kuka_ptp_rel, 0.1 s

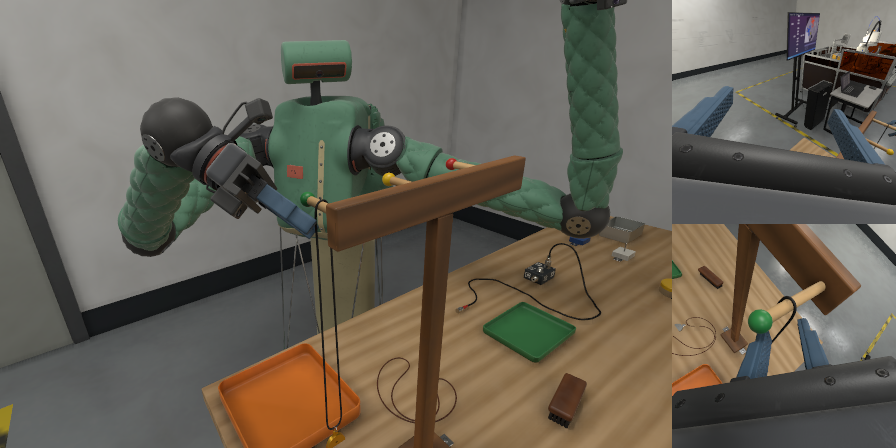R joints 76 -1 -48 78 -95 71 -60, 818 337 476, 0 85 -53, 79 32 53, 32. L joints 32 71 46 119 -114 90 3, 455 713 770, 98 17 -7, 15 -96 -22, 110. Torso joints 668. Camera 1196 538 652, -85 -36 -38, -37 93 -4

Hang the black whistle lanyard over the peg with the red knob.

R: PTP_REL {A1 -0.02, A2 -0.20, A3 -0.13, A4 -0.23, A5 -0.09, A6 -0.17, A7 -0.09}
